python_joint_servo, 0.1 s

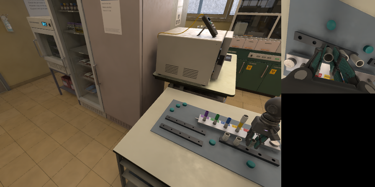R joints 149 55 5 111 -68 -53 48, 629 -505 87, 1 0 -100, 37 93 0, 22. Torso joints 654. Base. Camera 139 10 672, 82 11 -56, 13 -99 0
arm.servo_j([2.603, 0.955, 0.094, 1.943, -1.193, -0.929, 0.833])
arm.gripper.move(0.022)
torso.move(0.654)
base.move(0.000, 0.000, 0.000)

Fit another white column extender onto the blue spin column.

arm.servo_j([2.648, 0.936, 0.121, 1.924, -1.136, -0.996, 0.810])
arm.gripper.move(0.013)
